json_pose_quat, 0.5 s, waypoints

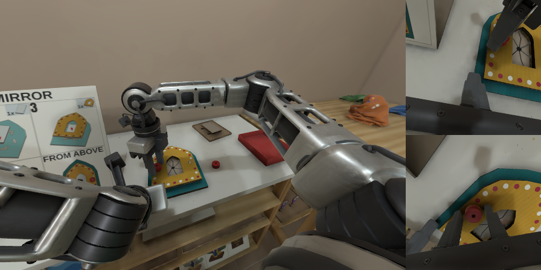R 441 -120 44, 0 0 -100, 65 -76 0, 38. L 371 -62 23, 64 -21 -74, -31 -95 0, 0. Base. Head -37 32. Camera 112 -53 342, 68 -51 -53, -60 -80 0
{"right": {"position": [0.441, -0.120, 0.044], "rotation": [0.001, 0.939, 0.345, 0.001], "gripper": 0.038}, "left": {"position": [0.371, -0.062, 0.023], "rotation": [0.058, 0.922, -0.144, 0.355], "gripper": 0.000}, "base": [0.000, 0.000, 0.000], "head": [-0.637, 0.553]}

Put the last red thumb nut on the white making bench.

{"right": {"rotation": [0.002, 0.981, 0.195, 0.002]}, "left": {"position": [0.371, -0.061, 0.021], "rotation": [0.055, 0.924, -0.141, 0.351]}, "base": [-0.001, 0.000, 0.000]}
